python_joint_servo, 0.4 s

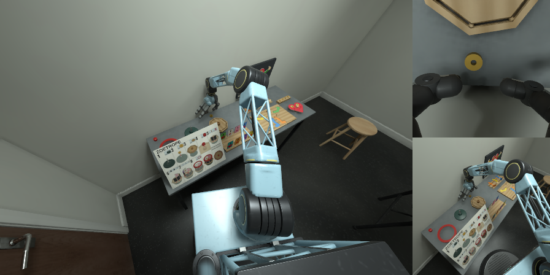R joints 12 67 26 63 -27 56 -97, 917 26 66, -1 3 -100, -38 92 3, 44, tips 0 -35 158, 30 123 158, 0 32 160, -30 123 158. Torso joints 555. Camera 13 193 917, 59 -8 -81, -14 -99 0
arm.servo_j([0.202, 1.172, 0.452, 1.105, -0.474, 0.971, -1.695])
arm.gripper.move(0.044)
arm.move_thumb(0.000, -0.035, 0.158)
arm.move_index(0.030, 0.123, 0.158)
arm.move_middle(0.000, 0.032, 0.160)
arm.move_ring(-0.030, 0.123, 0.158)
torso.move(0.555)

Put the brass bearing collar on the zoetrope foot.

arm.servo_j([0.204, 1.212, 0.443, 1.092, -0.480, 0.943, -1.702])
arm.move_thumb(0.000, -0.035, 0.159)
arm.move_index(0.030, 0.125, 0.157)
arm.move_ring(-0.030, 0.125, 0.157)
